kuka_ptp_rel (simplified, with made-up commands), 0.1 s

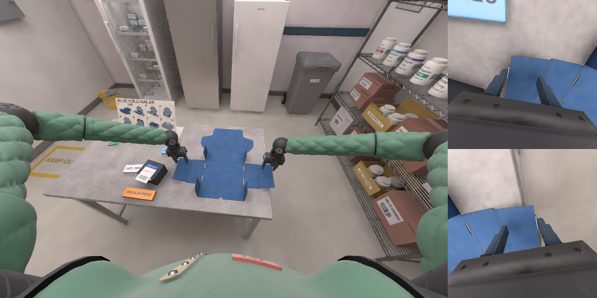R joints 75 53 -111 106 72 -56 64, 660 -277 35, 1 10 -100, -9 -99 -10, 62. L joints 84 47 -122 99 82 -50 50, 712 271 34, -1 -9 -100, -9 -99 9, 61. Torso joints 857. Base. Head 0 49. Camera 143 -1 813, 65 0 -76, 0 -100 0

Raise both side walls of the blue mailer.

R: PTP_REL {A1 -0.44, A2 1.25, A3 1.16, A4 0.49, A5 2.38, A6 2.54, A7 -2.34}
R: GRIP(60.4)
L: PTP_REL {A1 -0.46, A2 1.39, A3 1.44, A4 0.38, A5 3.28, A6 1.53, A7 -3.23}
L: GRIP(60.2)
SET_torso({t1 1.5})
